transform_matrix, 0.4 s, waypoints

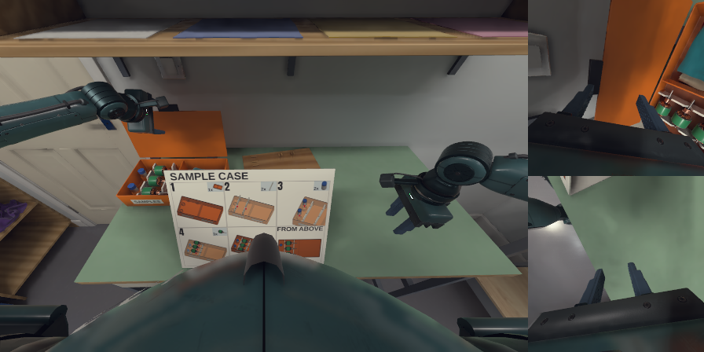R 329 -345 154, 0 0 -100, 100 -9 0, 42. L 646 350 265, 77 2 -64, -64 1 -77, 76. Base. Head 0 48. Camera 108 0 575, 67 0 -74, 0 -100 0
right matrix: 0.091 0.996 -0.002 0.329 0.996 -0.091 0.001 -0.345 0.001 -0.002 -1.000 0.154; gripper: 0.042
left matrix: 0.009 -0.642 0.767 0.646 -1.000 0.013 0.022 0.350 -0.024 -0.767 -0.642 0.265; gripper: 0.076
base: 0.000 0.000 0.000
head: 0.000 0.837

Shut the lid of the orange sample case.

left matrix: 0.009 -0.642 0.767 0.654 -1.000 0.010 0.020 0.350 -0.021 -0.767 -0.641 0.265; gripper: 0.083
head: 0.001 0.837
